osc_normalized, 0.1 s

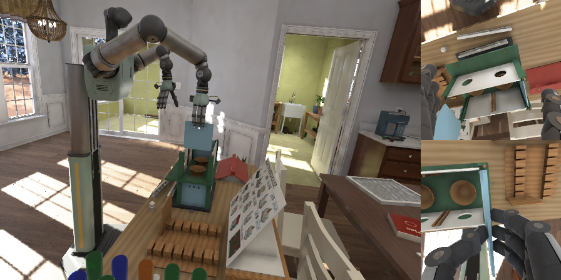R 557 -254 478, -2 -9 -100, -16 -98 9, 0, tips 0 -11 144, 23 7 146, 0 7 146, -23 6 147. L 378 22 517, 13 -9 -99, 53 85 -1, 126, tips 0 76 145, 23 -74 147, 0 -74 147, -23 -74 147. Base. Camera 527 -1390 709, 8 96 -27, 99 -6 9

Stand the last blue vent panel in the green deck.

[0.001, -0.004, -0.013, 0.000, 0.000, 0.000, 1.00, 0.000, 0.000, 0.000, 0.000, 0.000, 0.000, 0.000, 0.000, 0.000, 0.000, 0.000, 0.000, 0.000, -0.004, 0.000, 0.000, 0.000, 0.000, -1.00, 0.000, 0.000, 0.000, 0.000, 0.000, 0.000, 0.000, 0.000, 0.000, 0.000, 0.000, 0.000, 0.000, 0.000, 0.000]
